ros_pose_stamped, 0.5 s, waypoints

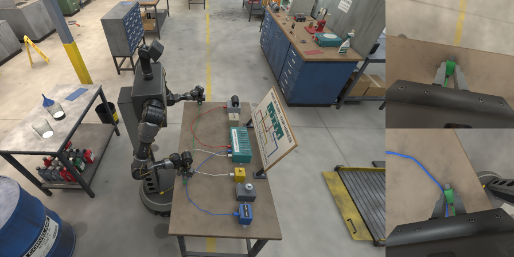R 216 -368 879, -12 -23 -97, -89 45 0, 19. L 440 505 877, 6 25 -97, 97 -22 0, 19. Base. Camera 215 -1118 2163, 6 70 -71, 99 -11 -2
right_pose: {position: {x: 0.2159, y: -0.3682, z: 0.8790}, orientation: {x: 0.519, y: -0.845, z: 0.070, w: 0.113}}
right_gripper: {position: 0.0188}
left_pose: {position: {x: 0.4399, y: 0.5053, z: 0.8771}, orientation: {x: -0.775, y: -0.618, z: -0.104, w: 0.081}}
left_gripper: {position: 0.0188}
base: {forward: 0.0000, left: 0.0000, turn_left: 0.000}

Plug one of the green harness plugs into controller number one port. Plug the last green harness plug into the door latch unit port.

right_pose: {position: {x: 0.2283, y: -0.3554, z: 0.9054}, orientation: {x: 0.546, y: -0.829, z: 0.077, w: 0.095}}
right_gripper: {position: 0.0000}
left_pose: {position: {x: 0.4430, y: 0.4986, z: 0.8965}, orientation: {x: -0.787, y: -0.603, z: -0.106, w: 0.079}}
left_gripper: {position: 0.0000}
base: {forward: 0.0002, left: 0.0000, turn_left: 0.000}
